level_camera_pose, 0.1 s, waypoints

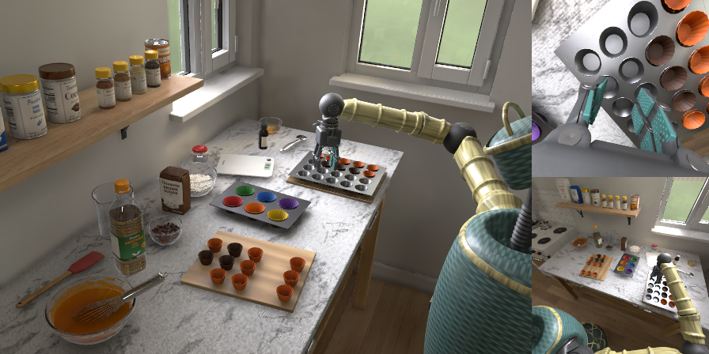R 251 829 1632, -1 100 1, 97 0 24, 52. Base. Camera 913, 2 48 88, 100 -4 0
R563707658499600501597500524052 B500500500

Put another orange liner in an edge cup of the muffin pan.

R555707629500600500597500523052 B499500500
